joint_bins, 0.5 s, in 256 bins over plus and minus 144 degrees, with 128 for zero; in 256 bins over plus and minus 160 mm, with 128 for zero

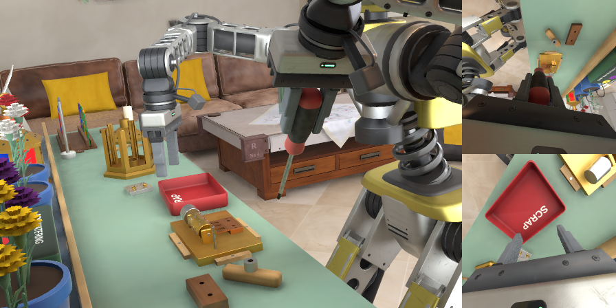R joints 108 54 -109 115 -82 82 -87, 398 -218 87, 0 -1 -100, 56 83 0, 70. L joints 137 77 -113 119 -46 83 120, 328 225 241, -1 -53 -85, 97 -21 13, 29. Torso joints 325. Base. Camera 648 797 388, -35 -90 -27, -92 38 -9

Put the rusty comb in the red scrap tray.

126 108 132 128 130 125 128 163 128 128 128 128 128 128 128 44 128 128 128 128
